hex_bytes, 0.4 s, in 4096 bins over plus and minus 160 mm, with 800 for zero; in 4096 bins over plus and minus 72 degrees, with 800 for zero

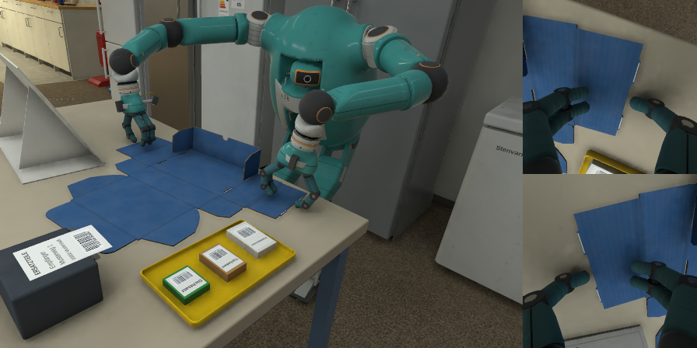R -333 433 1024, 16 98 -12, 71 -20 -67, 53, tips 0 -35 133, 12 35 135, -12 35 134. L 85 433 743, -18 98 8, 87 19 -45, 53, tips 0 35 133, 12 -35 135, -12 -35 135. Base. Camera 443, 3 45 89, 100 -7 0

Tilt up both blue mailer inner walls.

84E89C8278067FA80F9058007F080980080080080080080081975982980080080090C80080E804800800800800800800800800800
